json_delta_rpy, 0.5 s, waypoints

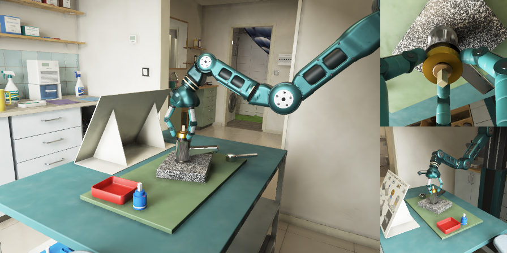R 626 7 144, 0 0 -100, -91 -41 0, 48, tips 0 -34 153, 28 16 153, -28 16 153. Camera 266 819 371, 38 -90 -22, -92 -39 4

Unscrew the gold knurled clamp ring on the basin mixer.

{"arm": {"position": {"x": 1.0, "y": -0.3, "z": -0.4}, "rotation": {"roll": 0.2, "pitch": 0.2, "yaw": 62.4}, "grip": 0.21, "thumb": {"thumb_x": 0.0, "thumb_y": 11.4, "thumb_z": -2.9}, "index": {"index_x": -13.2, "index_y": -7.7, "index_z": -5.5}, "middle": {"middle_x": 12.1, "middle_y": -7.1, "middle_z": -4.9}}}
